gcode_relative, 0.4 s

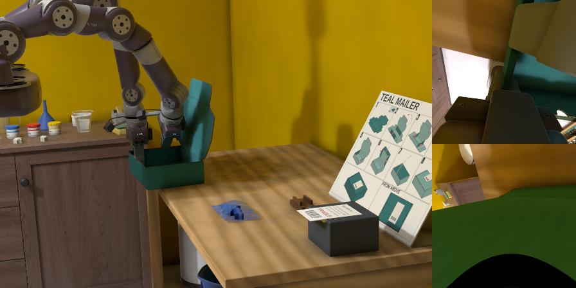R 519 112 856, -4 65 -76, 4 -76 -65, 0. L 432 112 798, 1 0 -100, 6 -100 0, 14. Base. Camera 133 -2035 1322, 24 95 -21, 97 -25 -4

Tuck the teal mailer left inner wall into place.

T1 G91 G1 X-1.1 Y-53.6 Z40.9 A-4.2 B-2.5 C3.2 S0.0
T2 G91 G1 X0.1 Y0.3 Z-0.8 A-0.3 B0.1 C-0.4 S4.3
